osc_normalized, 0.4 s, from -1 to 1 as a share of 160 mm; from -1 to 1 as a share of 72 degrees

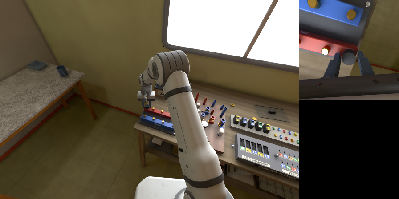R 624 225 37, -1 0 -100, -5 100 0, 35. Base. Camera 4 157 743, 69 5 -72, 8 -100 0

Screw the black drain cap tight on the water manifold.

[0.001, 0.000, -0.002, 0.002, 0.002, 0.054, 1.00, 0.000, 0.000, 0.000]
